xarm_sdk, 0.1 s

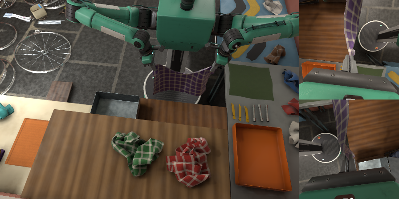R 390 -140 322, 11 35 -93, 99 -2 11, 2. L 390 172 372, 9 -18 -98, -99 9 -11, 2. Base. Camera 1091 -61 1277, -46 -7 -88, -14 99 -1
right.set_servo_cartesian([390.4, -139.6, 322.3, 173.4, -20.2, 91.2])
right.set_gripper_position(15)
left.set_servo_cartesian([390.2, 171.9, 371.5, -173.5, -9.9, -96.4])
left.set_gripper_position(15)
base.move(0.0, 0.0, 0.0)

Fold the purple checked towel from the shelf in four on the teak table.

right.set_servo_cartesian([381.9, -143.8, 334.9, 172.3, -14.6, 91.6])
right.set_gripper_position(0)
left.set_servo_cartesian([379.4, 181.1, 349.7, -172.0, -11.6, -93.2])
left.set_gripper_position(14)
base.move(0.0, 0.1, 0.0)
